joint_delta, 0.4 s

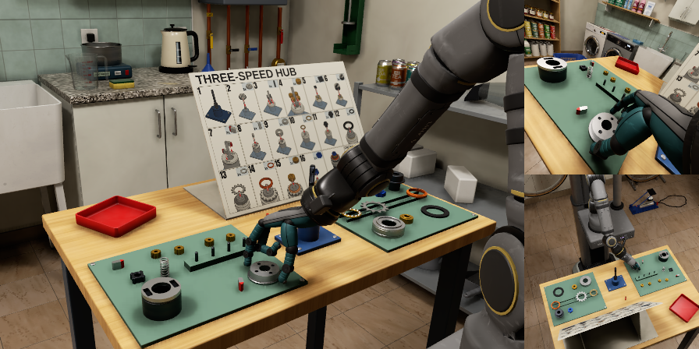R joints 30 12 24 134 79 29 -85, 422 78 15, -11 40 -91, 96 27 0, 39, tips 13 4 105, 13 74 105, 5 37 62. Torso joints 530. Base. Camera -116 465 422, 77 -54 -36, -56 -83 3

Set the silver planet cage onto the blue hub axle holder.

R500501500499500500500488t500508500i500492500m500500501 B500500500
